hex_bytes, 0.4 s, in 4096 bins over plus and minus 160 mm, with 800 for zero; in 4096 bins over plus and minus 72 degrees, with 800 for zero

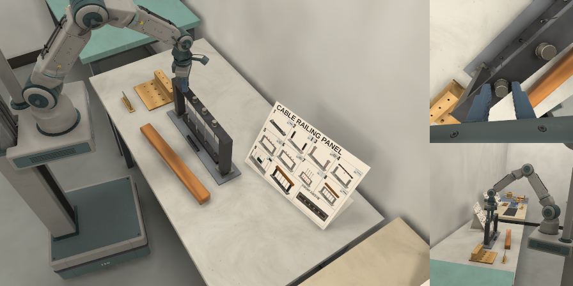R -121 978 1105, 1 100 0, -12 0 -99, 28. Base. Camera 1220, 0 77 63, 100 0 0

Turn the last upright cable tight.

8037FC7FC80E803528BDC800800800
